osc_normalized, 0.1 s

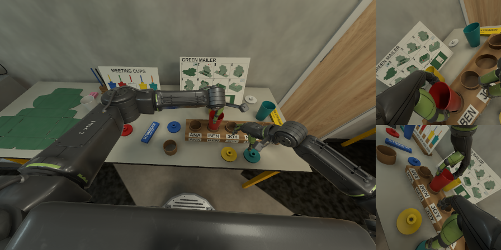R 401 -241 105, 0 -1 -100, 87 50 0, 86, tips 15 -4 124, 24 97 126, 6 97 126, -10 40 66, -21 39 60. L 516 -123 147, 0 -1 -100, -95 31 0, 65, tips 15 -6 125, 24 -86 125, 6 -86 125, -10 -42 56, -22 -42 51. Base. Head 3 54. Camera 97 1 632, 59 3 -81, 5 -100 0

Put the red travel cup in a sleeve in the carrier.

[0.000, 0.000, 0.000, 0.000, 0.000, 0.000, -0.78, 0.000, 0.000, 0.000, 0.000, 0.000, 0.000, 0.000, 0.000, 0.000, 0.000, 0.000, 0.000, 0.000, 0.000, 0.000, -0.003, 0.002, -0.049, 0.004, 0.005, -0.001, -0.04, 0.000, 0.000, 0.000, 0.000, 0.000, 0.000, 0.000, 0.000, 0.000, 0.000, 0.000, 0.000, 0.000, 0.000, 0.000, 0.000, 0.000, 0.000, 0.000, 0.000]
